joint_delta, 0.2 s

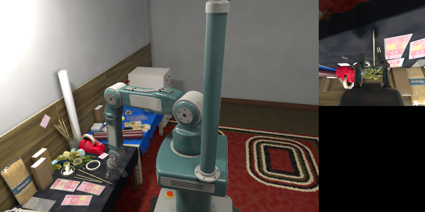R joints 16 85 91 -2 -20 1, 507 -140 65, 39 -10 -91, 26 97 0, 27. Base. Camera -74 818 1034, 23 -86 -44, -97 -24 -4

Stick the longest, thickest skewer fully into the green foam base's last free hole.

R500499501500500499500
